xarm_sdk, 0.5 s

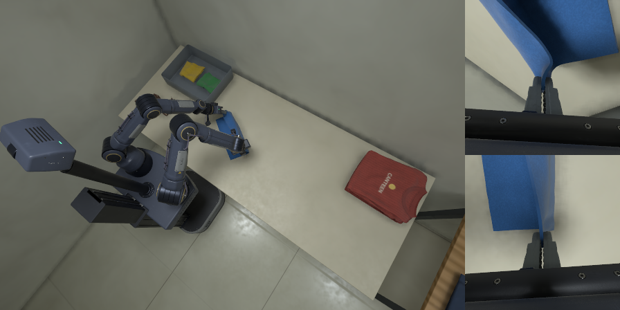R 482 -300 117, 23 10 -97, 83 -53 14, 3. L 630 -57 107, 52 -30 -80, -22 86 -46, 3. Base. Camera 180 -630 1341, 18 28 -94, 56 -82 -13
right.set_servo_cartesian([481.7, -300.3, 116.5, 171.7, -11.8, 59.1])
right.set_gripper_position(21)
left.set_servo_cartesian([629.5, -57.0, 106.9, -150.3, 22.4, -153.6])
left.set_gripper_position(22)
base.move(0.0, 0.0, 0.0)

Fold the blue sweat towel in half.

right.set_servo_cartesian([452.3, -273.8, 95.4, 163.9, -11.0, 59.3])
right.set_gripper_position(26)
left.set_servo_cartesian([608.4, -35.0, 85.4, -151.4, 20.1, -152.8])
left.set_gripper_position(26)
base.move(-0.2, -0.2, 0.0)
